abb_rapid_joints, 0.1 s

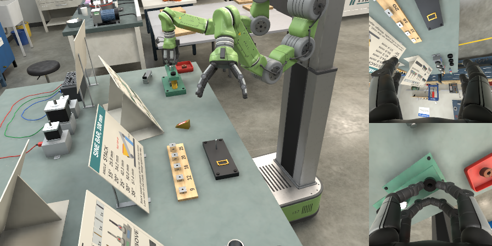R joints 15 -2 84 28 126 141 -122, 532 -319 120, 0 0 -100, -60 -80 0, 20, tips 18 -18 145, 18 17 145, -18 4 140, -18 -5 140. L joints 14 10 49 88 86 151 54, 535 436 285, 30 57 -77, -88 47 0, 126, tips 18 74 147, 18 -74 147, -18 -74 147, -18 74 147. Torso joints 757. Base. Camera 851 1255 737, -18 -82 -54, -96 27 -8
T_ROB_R: MoveAbsJ [15.3,-2.1,83.5,27.9,125.7,140.5,-122.4], vmax, fine, tool0;
T_ROB_R: g_MoveTo 19.6;
T_ROB_R: Set_thumb [18.3,-18.3,145.4];
T_ROB_R: Set_index [18.4,17.2,145.0];
T_ROB_R: Set_middle [-18.4,4.2,140.3];
T_ROB_R: Set_ring [-18.4,-4.7,140.1];
T_ROB_L: MoveAbsJ [14.3,9.7,49.3,88.1,86.2,151.0,53.6], vmax, fine, tool0;
T_ROB_L: g_MoveTo 126.1;
T_ROB_L: Set_thumb [18.4,74.0,146.6];
T_ROB_L: Set_index [18.4,-74.1,146.5];
T_ROB_L: Set_middle [-18.4,-74.1,146.5];
T_ROB_L: Set_ring [-18.4,74.1,146.5];
Set_torso [757.3];
Set_base [0.0,0.0,0.0];

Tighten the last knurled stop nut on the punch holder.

T_ROB_R: MoveAbsJ [14.6,0.6,77.9,32.9,122.5,144.7,-98.0], vmax, fine, tool0;
T_ROB_R: g_MoveTo 4.6;
T_ROB_R: Set_thumb [18.5,21.9,119.7];
T_ROB_R: Set_index [18.4,-33.9,105.2];
T_ROB_R: Set_middle [-18.4,-32.3,109.9];
T_ROB_R: Set_ring [-18.4,31.9,110.8];
T_ROB_L: MoveAbsJ [14.2,9.6,49.4,88.1,86.1,151.0,53.6], vmax, fine, tool0;
